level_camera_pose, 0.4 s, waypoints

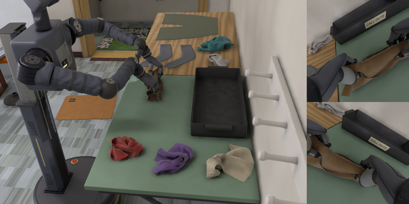R -72 977 1596, -7 97 23, 99 11 -13, 0, tips 18 46 120, 20 64 125, 4 56 123, -12 53 120, -28 59 109. L -49 978 1736, -13 97 -19, -99 -10 13, 0, tips 17 -45 121, 26 -57 125, 5 -57 125, -12 -56 120, -28 -56 108. Base. Camera 1019, -3 55 83, 100 6 0
R482744649493597523599511487000t500500500i500500500m500500500r500500500l500500500 L488744684487597481401490513000t500500500i500500500m500500500r500500500l500500500 B500500500

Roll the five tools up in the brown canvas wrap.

R479747649493597522599510487000t502524486i500478492m500496498r500499499 L485746685487597481401490513000t503472484i494518492m500509495r500501500
